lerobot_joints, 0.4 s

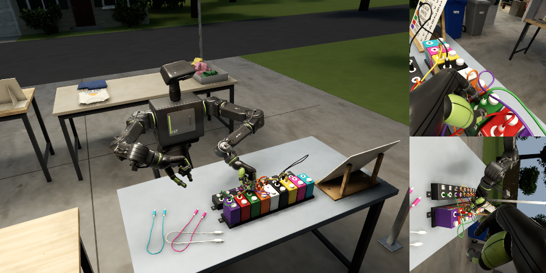R joints 93 29 -60 44 119 -89 -118, 640 -172 267, 57 40 -72, -57 82 0, 13, tips 15 27 124, 15 66 125, 7 43 74, -10 40 66, -21 39 60. L joints 93 25 -100 93 36 -87 159, 645 115 123, 67 -27 -70, -37 -93 0, 3, tips 15 -34 124, 16 -60 126, 7 -43 68, -10 -41 60, -21 -40 55. Torso joints 364. Base. Camera 1452 -428 935, -81 34 -49, 41 91 -4
{"right_j1.pos": 93.3, "right_j2.pos": 29.4, "right_j3.pos": -59.5, "right_j4.pos": 44.1, "right_j5.pos": 118.6, "right_j6.pos": -89.4, "right_j7.pos": -118.0, "right_grip.pos": 13, "right_thumb_x.pos": 15.2, "right_thumb_y.pos": 27.0, "right_thumb_z.pos": 124.2, "right_index_x.pos": 15.1, "right_index_y.pos": 66.4, "right_index_z.pos": 125.4, "right_middle_x.pos": 6.5, "right_middle_y.pos": 43.1, "right_middle_z.pos": 73.6, "right_ring_x.pos": -9.7, "right_ring_y.pos": 39.9, "right_ring_z.pos": 65.9, "right_little_x.pos": -21.4, "right_little_y.pos": 38.9, "right_little_z.pos": 59.8, "left_j1.pos": 93.0, "left_j2.pos": 25.1, "left_j3.pos": -99.8, "left_j4.pos": 93.4, "left_j5.pos": 35.9, "left_j6.pos": -87.1, "left_j7.pos": 158.6, "left_grip.pos": 3, "left_thumb_x.pos": 14.9, "left_thumb_y.pos": -33.8, "left_thumb_z.pos": 124.4, "left_index_x.pos": 15.6, "left_index_y.pos": -59.5, "left_index_z.pos": 125.7, "left_middle_x.pos": 6.6, "left_middle_y.pos": -43.2, "left_middle_z.pos": 67.7, "left_ring_x.pos": -9.8, "left_ring_y.pos": -40.9, "left_ring_z.pos": 59.9, "left_little_x.pos": -21.2, "left_little_y.pos": -39.6, "left_little_z.pos": 54.7, "t1.pos": 363.7, "forward.pos": 0.0, "left.pos": 0.0, "turn_left.pos": 0.0}

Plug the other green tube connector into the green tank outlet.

{"right_j1.pos": 93.3, "right_j2.pos": 29.5, "right_j3.pos": -59.5, "right_j4.pos": 44.3, "right_j5.pos": 118.6, "right_j6.pos": -89.4, "right_j7.pos": -118.0, "right_grip.pos": 13, "right_thumb_x.pos": 15.1, "right_thumb_y.pos": 26.5, "right_thumb_z.pos": 124.1, "right_index_x.pos": 14.4, "right_index_y.pos": 66.9, "right_index_z.pos": 125.6, "right_middle_x.pos": 6.5, "right_middle_y.pos": 43.3, "right_middle_z.pos": 72.9, "right_ring_x.pos": -9.7, "right_ring_y.pos": 39.9, "right_ring_z.pos": 66.0, "right_little_x.pos": -21.2, "right_little_y.pos": 38.9, "right_little_z.pos": 59.9, "left_j1.pos": 93.3, "left_j2.pos": 25.2, "left_j3.pos": -99.4, "left_j4.pos": 93.5, "left_j5.pos": 36.2, "left_j6.pos": -87.4, "left_j7.pos": 158.2, "left_grip.pos": 11, "left_thumb_x.pos": 14.7, "left_thumb_y.pos": -28.4, "left_thumb_z.pos": 123.8, "left_index_x.pos": 14.7, "left_index_y.pos": -64.8, "left_index_z.pos": 125.1, "left_middle_x.pos": 6.7, "left_middle_y.pos": -43.6, "left_middle_z.pos": 71.6, "left_ring_x.pos": -9.8, "left_ring_y.pos": -40.4, "left_ring_z.pos": 65.2, "left_little_x.pos": -21.2, "left_little_y.pos": -39.1, "left_little_z.pos": 60.0, "t1.pos": 363.8, "forward.pos": 0.0, "left.pos": 0.0, "turn_left.pos": 0.0}
